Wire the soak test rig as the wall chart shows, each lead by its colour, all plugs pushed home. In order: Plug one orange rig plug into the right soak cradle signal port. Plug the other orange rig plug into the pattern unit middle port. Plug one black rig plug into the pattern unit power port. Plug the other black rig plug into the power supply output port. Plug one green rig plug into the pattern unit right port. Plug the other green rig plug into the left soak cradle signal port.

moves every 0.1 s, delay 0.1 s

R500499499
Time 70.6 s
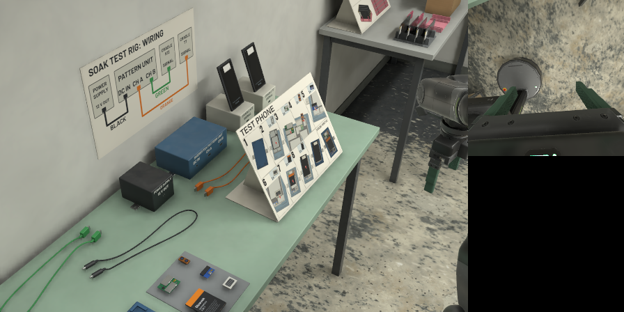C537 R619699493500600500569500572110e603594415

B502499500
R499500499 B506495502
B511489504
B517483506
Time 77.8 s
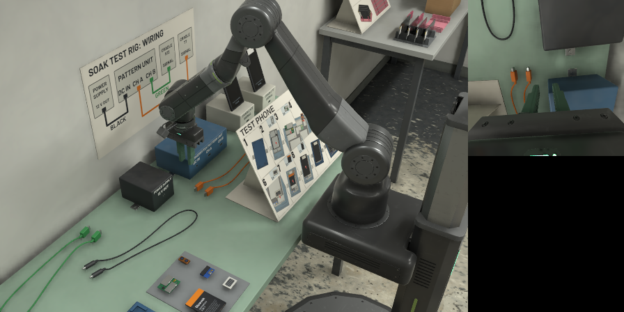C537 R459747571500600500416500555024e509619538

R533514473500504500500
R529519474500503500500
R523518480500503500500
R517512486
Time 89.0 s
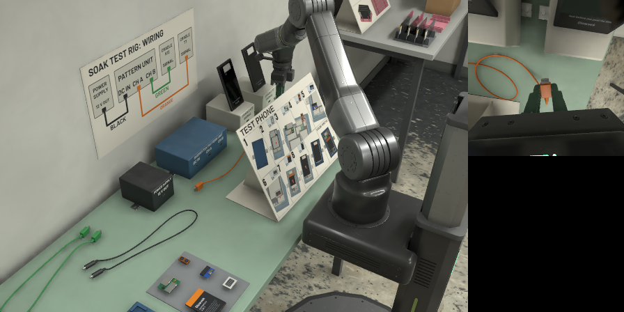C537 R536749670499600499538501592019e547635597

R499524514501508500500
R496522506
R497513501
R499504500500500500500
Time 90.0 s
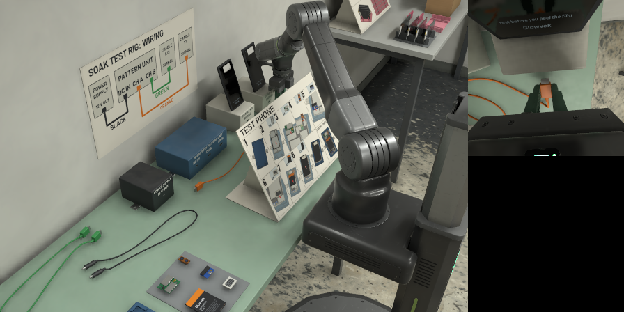C537 R536761678500600500553501585019e546646605

hold
hold
hold
R494500505
R488501510
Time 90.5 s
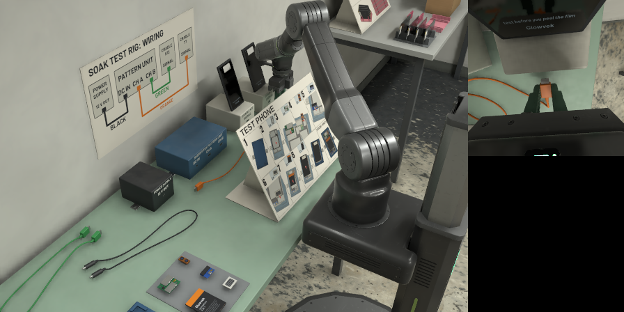C537 R536760678499600500553501585019e546646604

R489501509
R493500505
R496498503501500500500
R496499502
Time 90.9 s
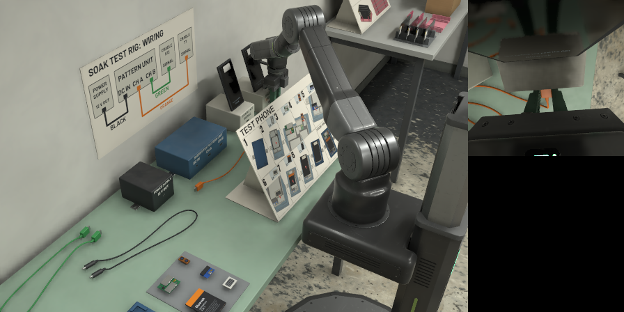C537 R531761682500600500553500585019e544650606

R495499502
R493499503
R492499504
R491499505
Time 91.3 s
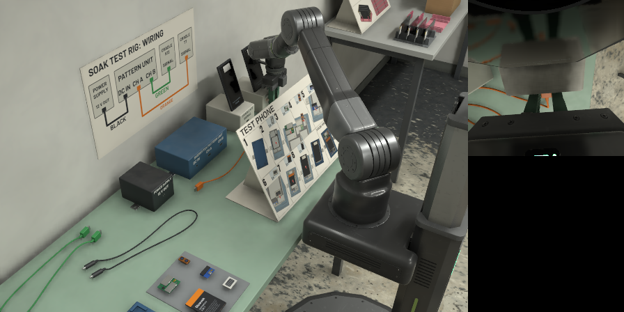C537 R530761682501600499553500585019e543651606

hold
hold
R498500500
R501499499
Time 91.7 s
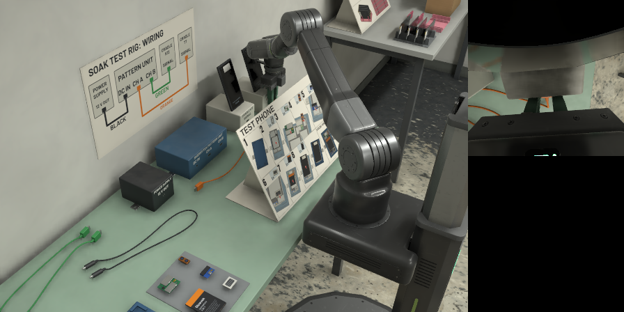C537 R529761683501600499553500585019e542652607

R501499498
hold
hold
R498499500
R496499501
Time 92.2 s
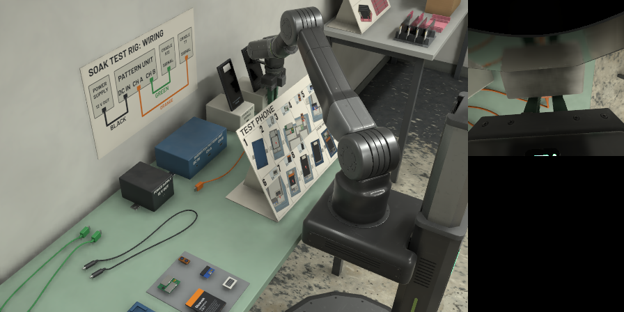C537 R529761683500600500553500585019e543651606

R497499501
R499499500500500500511
R500499499
hold
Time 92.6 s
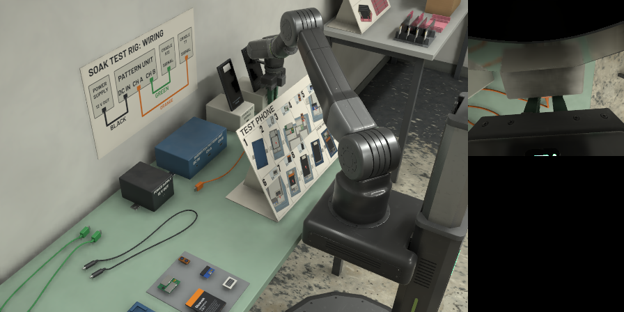C537 R529761683500600499553500585019e542652606

hold
hold
hold
R501496499
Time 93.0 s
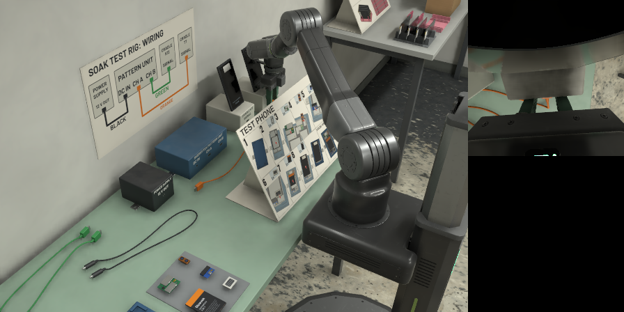C537 R529761683500600500553500585030e542652606

R502486498
R501475494501499500500
R496468478501493500500
R489467461500487500494
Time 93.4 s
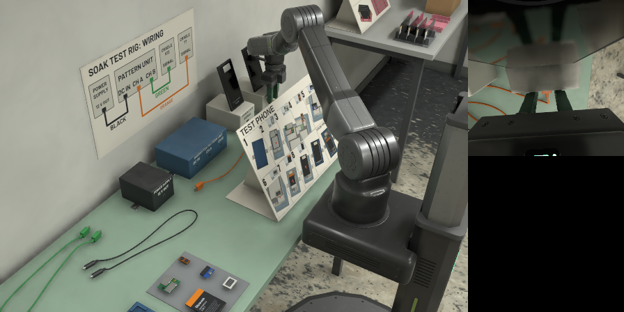C537 R529756682500600500553500585030e543648604

R482472448500484500500
R478479443500483500500
R474486440499483500500
R472491440499483500500
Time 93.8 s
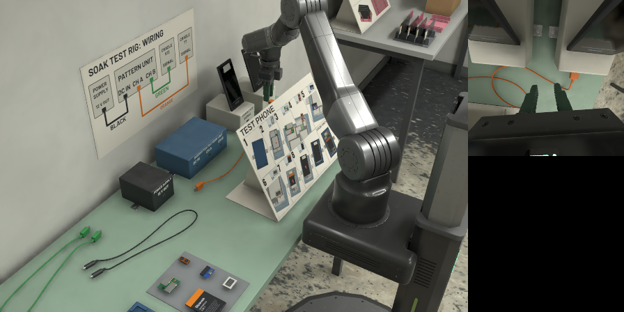C537 R523745663500600501533499594024e541630591

R469494442499481500500
R468496442500478500500
R466498443500477500500
R466500443499478500500
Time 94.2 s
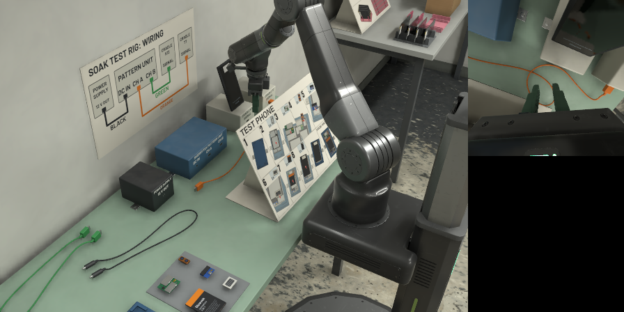C537 R510742638500600500505500600024e535619576

R465501444499479500500
R465501444500479500500
R465502444500478501500
R465503444499478501500
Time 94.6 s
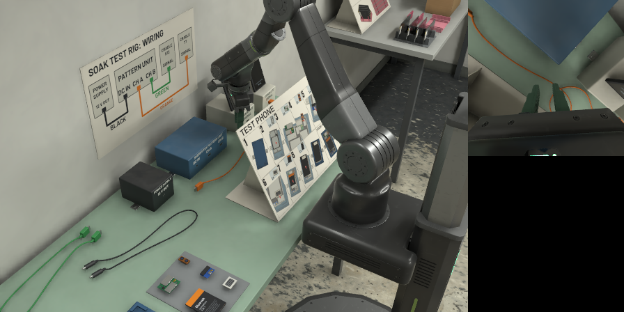C537 R496742614501600501473500596024e528614562

R466504444499479500500
R466505444500481500500
R466506444500483501500
R466508445499483500500
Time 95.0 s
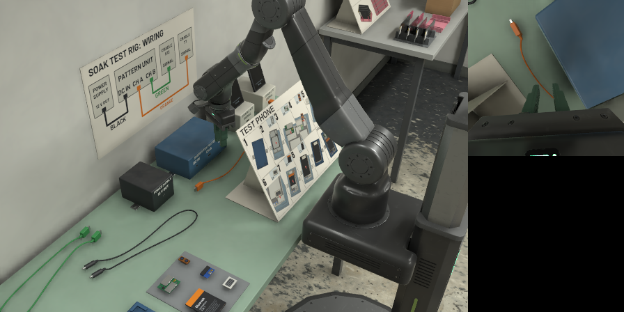C537 R481744590500600501445500584024e521613548

R468512449499482500500
R473517455499482501500
R484522471500486501500
R494523488500490500500
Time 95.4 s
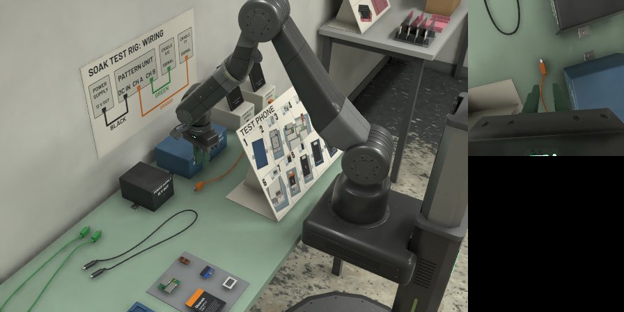C537 R468750568500600500425500566024e512616537

R500515498
R501505501
R501500500500500501500
R501499500
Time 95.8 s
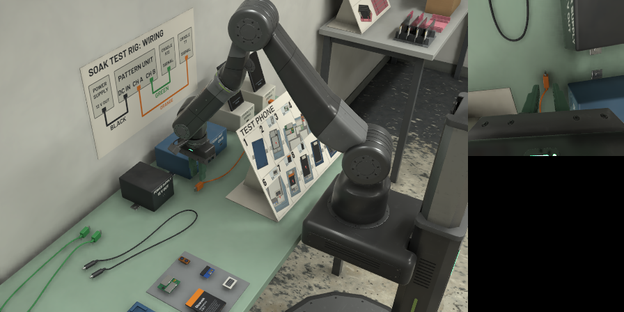C537 R466756565501600500420500559024e507620536

hold
hold
hold
R501500501
hold
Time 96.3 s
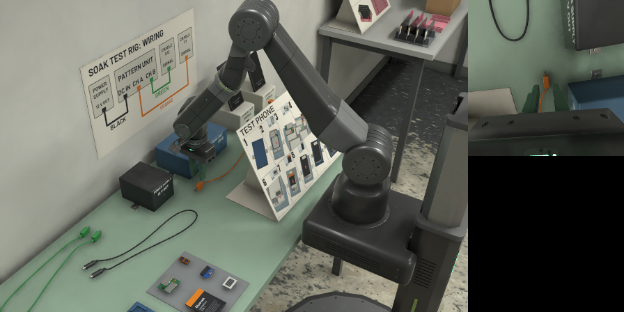C537 R466756565500600500419500559024e507619536

R502500501
hold
hold
hold
R500511499
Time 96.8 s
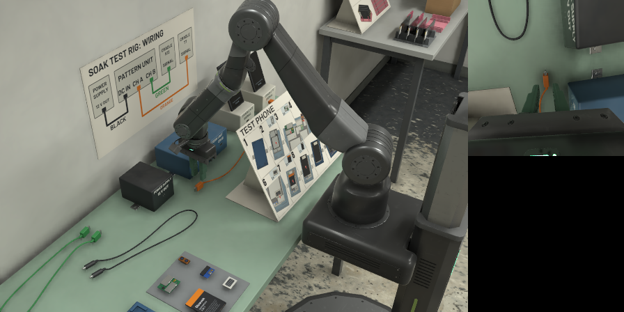C537 R467756565500600500420500559024e507620536

R500522499
R501523499
R501517499
R501510499
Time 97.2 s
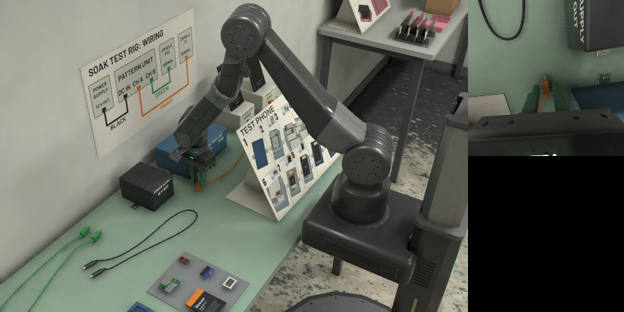C537 R466764565500600500420500559024e503624537

R501504500
hold
R501500500499500500476
R501500500
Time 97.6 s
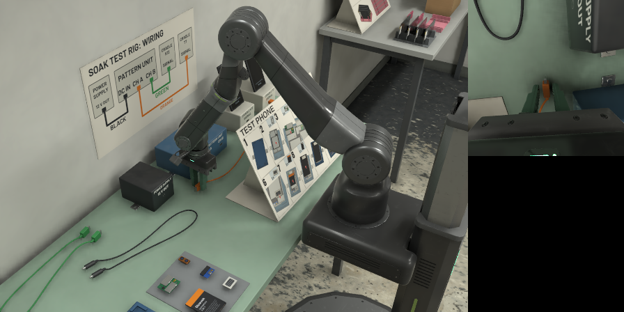C537 R466766565500600500419500559024e501626538

hold
hold
hold
hold
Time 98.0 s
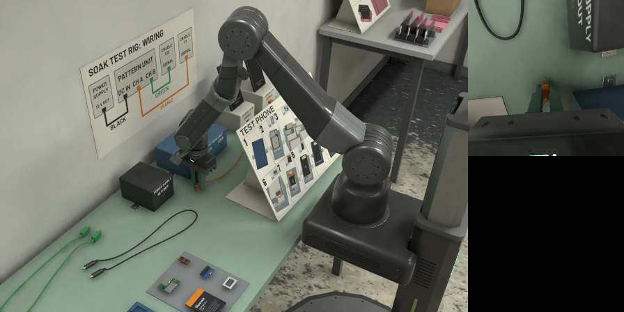C537 R466767565500600499419501559011e501626538

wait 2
R502487498
R504476493500502500500
R514477476501510500500
R523488459501517500500
R524500456500517500500
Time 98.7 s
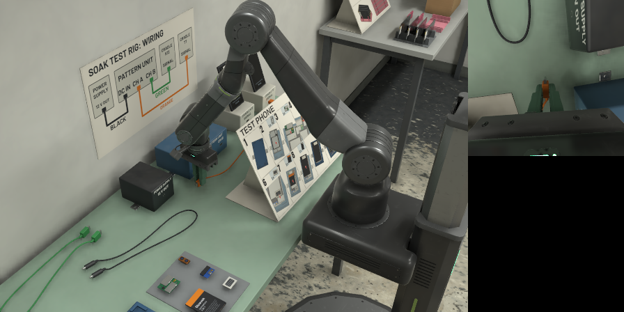C537 R469760561500600500423500564011e506620534

R519509465499514500500
R511517481499509500500
R506520493
R502514499
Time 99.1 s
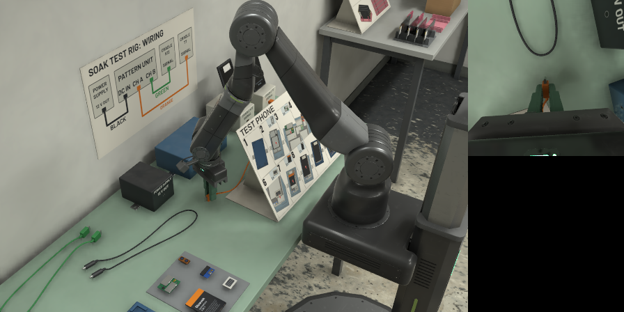C537 R477763546500600500438500578011e506619526

hold
hold
R501499500
R501500500500500500511
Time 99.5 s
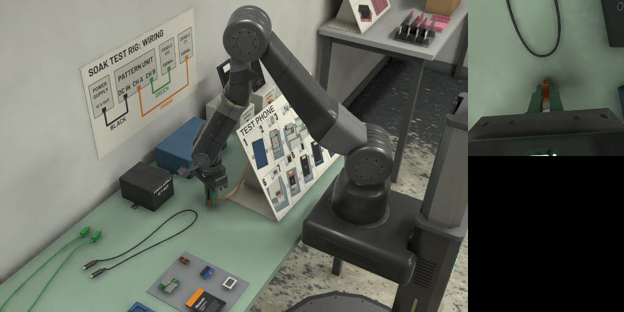C537 R477766546500600500438500579011e503621526

hold
R501498500
R500489500
R500481501499499499500
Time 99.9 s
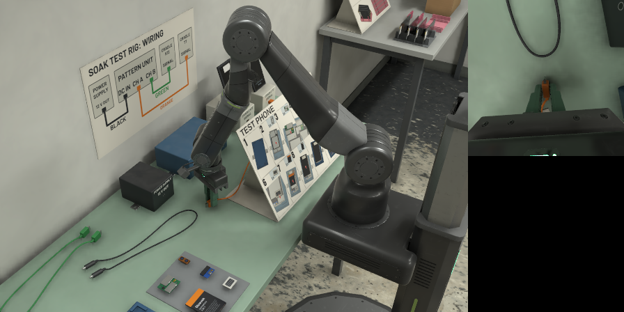C537 R477766546500600500438500579021e503621526

R500483502491498493500
R500490502482497486500
R498494503478497482500
R497493503478497482500
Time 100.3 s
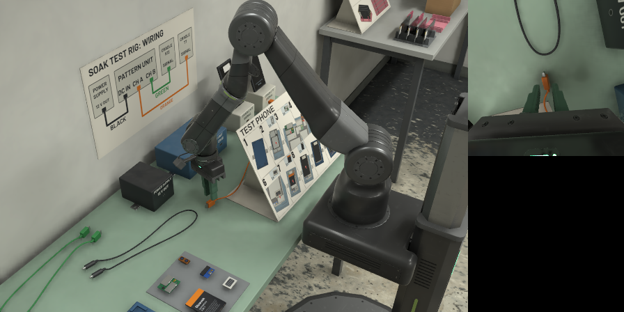C537 R477760547510599488437516576022e506620530

R498494502482498486500
R500495502487498490500
R501497501493499494500
hold
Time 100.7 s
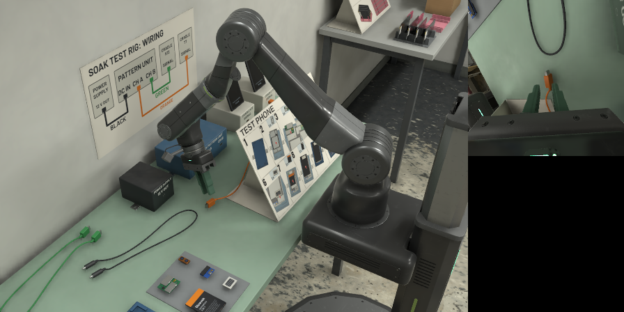C537 R475758548531588465441547566022e500628539

hold
hold
hold
R499504498500494500500
R498509497500489501500
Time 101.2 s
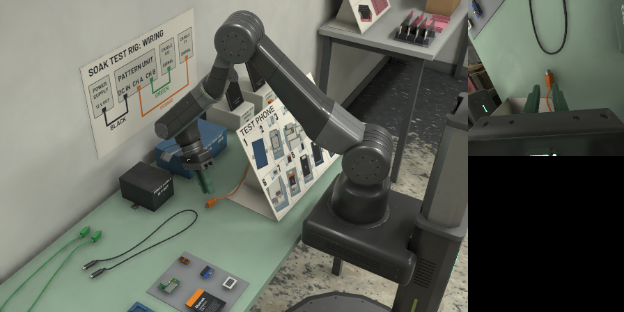C537 R475758548533587463442550565022e499630540

R498513498500491500500
R500514500
R501514500
R502512499
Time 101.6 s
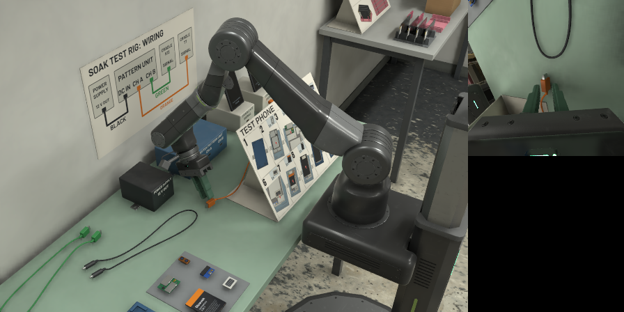C537 R474763547537587467436550558022e495634539

R504506497500500501500
R507504494
R509505492
R509507493500500500497
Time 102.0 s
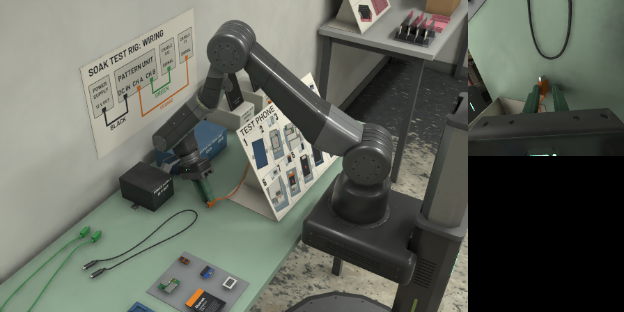C537 R476765546537586466436550558022e494635539

R505506496501500501500
hold
hold
hold
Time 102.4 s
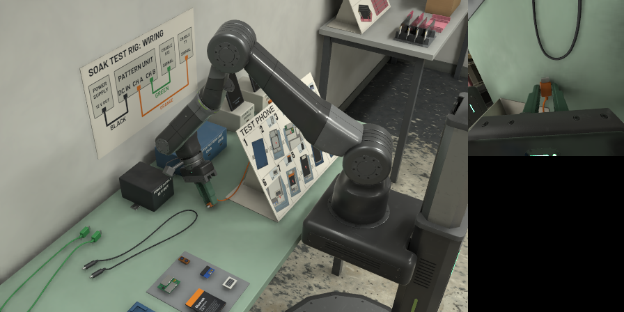C537 R477766545537587467435550558021e494634538

R503503499500500500497
R503503499500500500496
R503503499499500500508
R503503498500500500500
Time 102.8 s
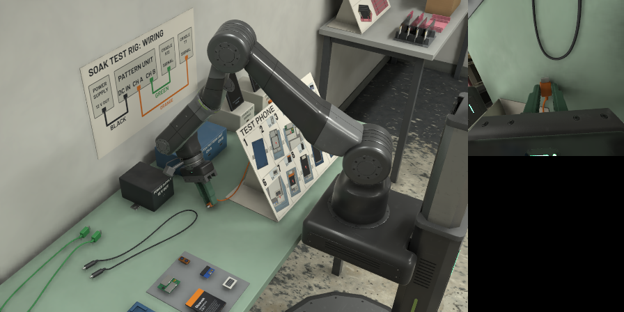C537 R477766545537587467435549558020e494634538

R505502497505500505500
R507502495509501510500
R507503495511501512500
R504503497512500513500
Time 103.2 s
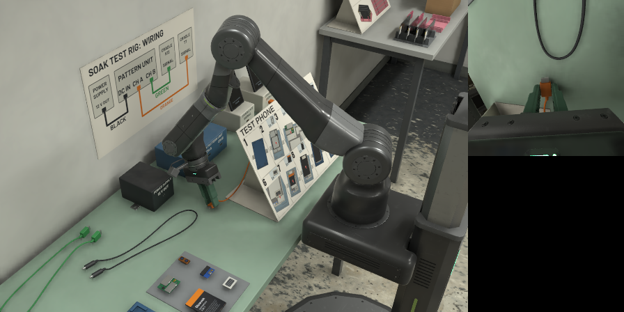C537 R479766544528593474431538562020e497630535

R503503498513500513500
R502504499513500513500
R502505500512500513500
R502505500511500512500
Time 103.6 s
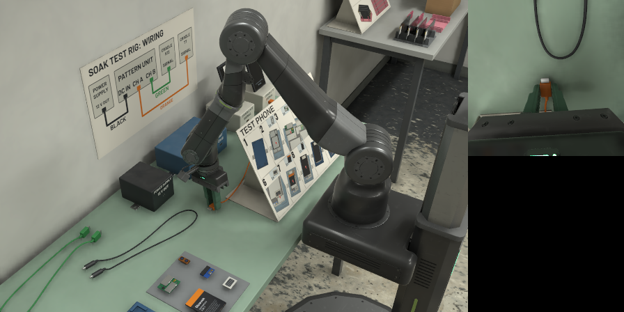C537 R479767543509599492426512567020e501624528

R502505499506500507500
R501503499502500502500
R501502500
hold
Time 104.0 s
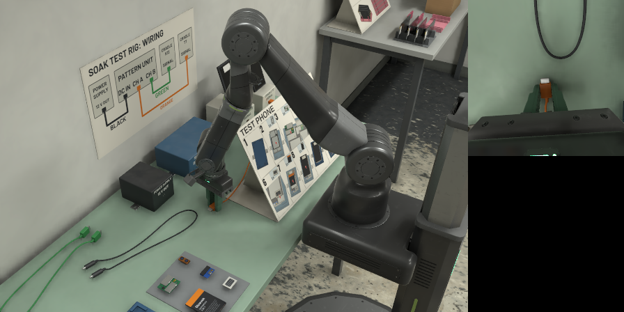C537 R479768543500600500426500567019e502622524

hold
R501489500500500500490
R500476501500501500500
R495467508500506500500
R489466517500514500500
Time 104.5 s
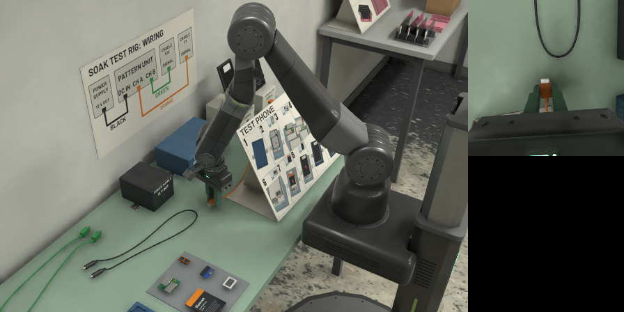C537 R479762543500600500427500568019e506619524

R480468530500525500500
R477471540500534500500
R482477545500539500500
R491482547500540500500
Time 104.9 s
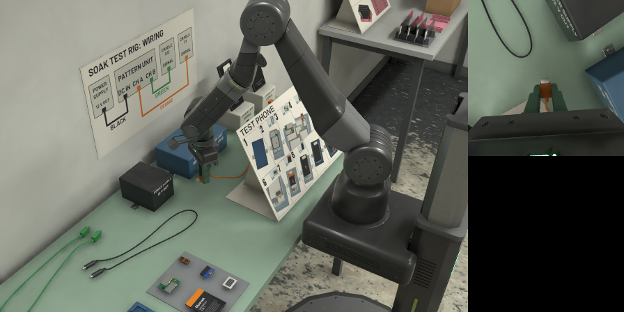C537 R470749557500600500459500591019e513613529

R506489549500539500500
R520495550501539500500
R530502548501538500500
R532509544500535500500
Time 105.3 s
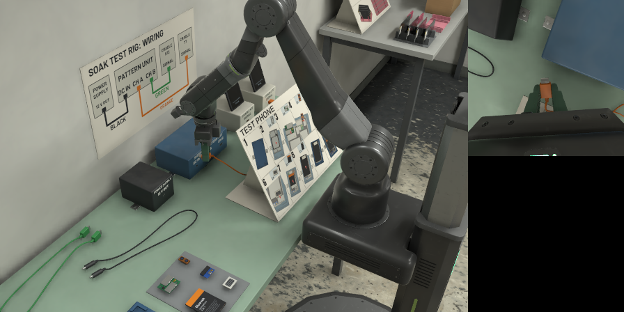C537 R474746578500600500516500599019e516613540

R526520534500528500500
R516528524501520500500
R505530514501511500500
R498526507
